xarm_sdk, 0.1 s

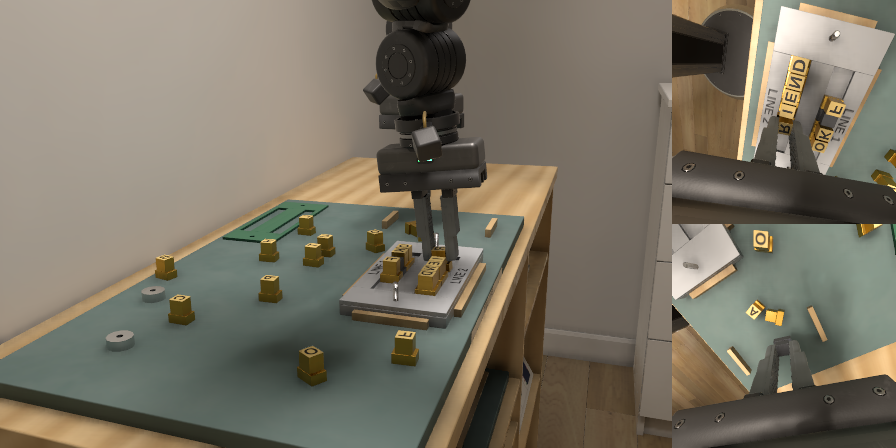R 474 -190 90, -3 0 -100, 98 -20 -2, 15. L 383 15 59, -12 -1 -99, 99 7 -12, 15. Base. Camera 165 732 307, 42 -86 -28, -90 -43 -3
right.set_servo_cartesian([474.3, -189.7, 89.5, -178.6, 0.6, 78.7])
right.set_gripper_position(115)
left.set_servo_cartesian([383.4, 14.6, 58.5, -173.2, -0.1, 94.2])
left.set_gripper_position(117)
base.move(0.0, 0.0, 0.0)

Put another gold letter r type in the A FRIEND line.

right.set_servo_cartesian([474.0, -189.7, 89.9, -178.6, 0.6, 78.7])
right.set_gripper_position(0)
left.set_servo_cartesian([384.7, 15.3, 56.4, -173.3, -0.1, 94.2])
left.set_gripper_position(1)
